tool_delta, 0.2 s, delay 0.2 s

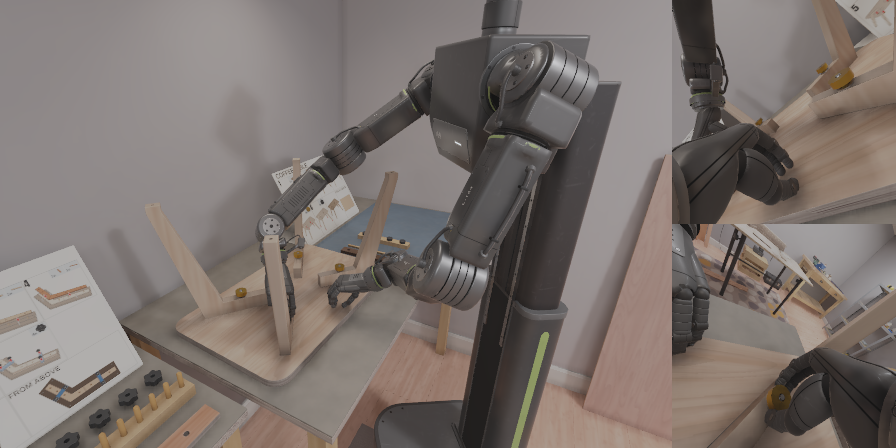R -126 536 727, 0 100 0, 32 1 -95, 25, tips 13 19 105, 20 57 105, 5 57 106, -8 34 56, -18 33 50. L 6 571 806, -33 94 8, 91 34 -22, 12, tips 12 -28 104, 17 -52 106, 3 -52 105, -11 -52 102, -23 -54 92. Base. Camera 605, 0 39 92, 100 1 0

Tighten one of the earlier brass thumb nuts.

R500499501500500500481t504533487i498485495m499484492r500500497l500500498 L497504509500499500526t501526501i500500500m500500501r500500500l500500500 B500500500
